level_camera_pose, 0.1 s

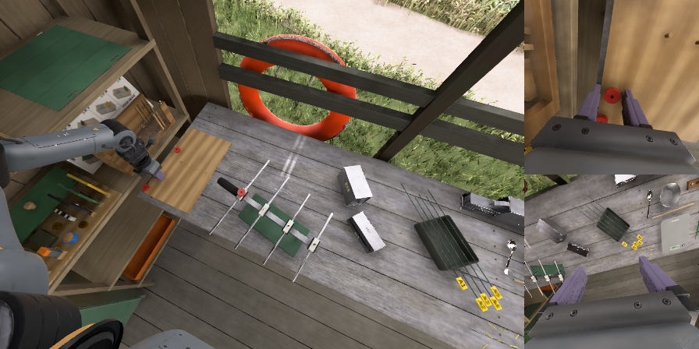R 633 310 72, 0 100 2, 87 1 -49, 94. L -448 774 375, -6 100 3, 91 7 -40, 40. Base. Camera 798, 0 90 44, 100 0 0
R658578268500600502587501451094 L388694344494600503591507460040 B500500500

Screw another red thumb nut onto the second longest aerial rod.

L388694344494600503591507460000
